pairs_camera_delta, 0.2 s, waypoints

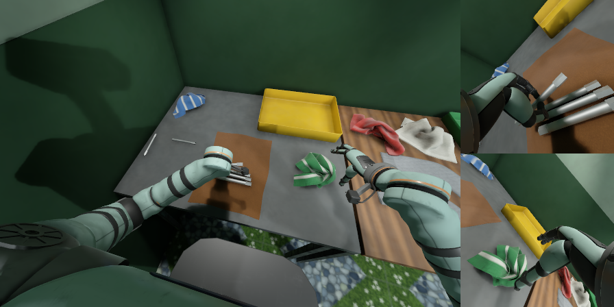R 324 39 501, 2 32 95, -1 -95 32, 81, tips 13 -10 103, 18 89 104, 3 90 105. L -18 45 644, 2 58 82, 1 82 -58, 3, tips 15 -27 90, 16 -48 91, 5 -37 54. Base. Head 14 49. Camera 1381, -3 -58 -81

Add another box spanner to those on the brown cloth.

R: position x=+0 y=+0 z=+0 rotation rx=+0.3 ry=+0.2 rz=-0.9 thumb thumb_x=+0 thumb_y=+0 thumb_z=+0 index index_x=+0 index_y=+0 index_z=+0 middle middle_x=+0 middle_y=+0 middle_z=+0 | L: position x=+15 y=+19 z=-8 rotation rx=-0.1 ry=+7.2 rz=+9.9 grip=-3 thumb thumb_x=+0 thumb_y=-3 thumb_z=-1 index index_x=+1 index_y=+4 index_z=-2 middle middle_x=+0 middle_y=+0 middle_z=+0 | base forward=+0 left=+0 turn_left=+0.0 | head pan=-0.1 tilt=+0.0
